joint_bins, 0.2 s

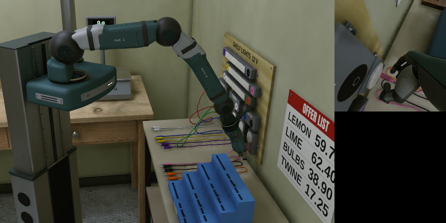R joints -31 75 73 11 102, 613 366 87, 4 71 -70, 46 -64 -62, 18, tips 16 23 107, 17 68 108, 6 44 68. Torso joints 901. Base. Camera 879 -1003 854, -37 84 -41, 91 41 2

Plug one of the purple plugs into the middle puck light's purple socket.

128 127 128 128 128 41 129 127 128 128 129 128 128 128 132 128 128 128 128
